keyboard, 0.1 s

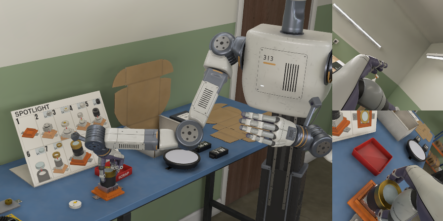R -172 968 1844, 0 100 0, 47 0 88, 50, tips 16 15 124, 24 80 125, 6 79 125, -10 40 60, -21 40 54. L 232 521 1341, -96 -10 24, 19 39 90, 96, tips 15 12 123, 21 -106 124, 4 -106 125, -13 -107 122, -28 -104 102. Base. Camera 1043, 2 35 93, 100 -4 0

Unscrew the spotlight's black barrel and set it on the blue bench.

R> q3 x15 thumb 0 1 -1 ring 0 1 -2 little 0 1 -2
